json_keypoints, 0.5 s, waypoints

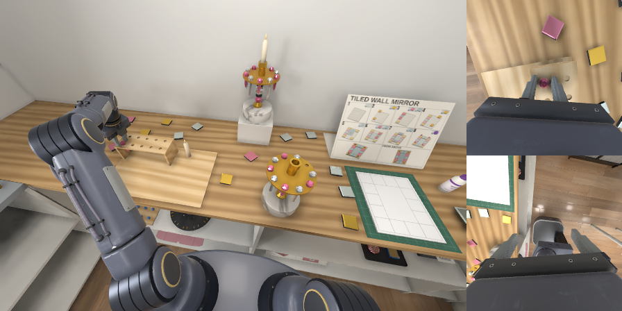R 118 -483 1193, 0 0 -100, -98 -21 0, 110. L 527 592 965, 7 25 -97, 96 -29 0, 29. Base. Head 8 49. Camera 49 11 1504, 65 9 -75, 14 -99 0
{"right": {"points": [118.1, -482.9, 1312.6, 181.3, -469.3, 1192.4, 54.2, -496.7, 1192.8]}, "left": {"points": [518.0, 562.2, 1081.1, 550.3, 584.9, 965.1, 503.0, 599.1, 965.3]}, "base": [0.0, 0.0, 0.000], "head": [0.141, 0.855]}

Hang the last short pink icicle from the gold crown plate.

{"right": {"points": [117.9, -483.9, 1312.4, 180.9, -470.0, 1192.1, 53.9, -497.7, 1192.7]}, "left": {"points": [517.5, 562.7, 1082.0, 543.3, 587.3, 966.0, 509.4, 597.6, 966.1]}, "base": [0.2, -0.1, 0.001]}
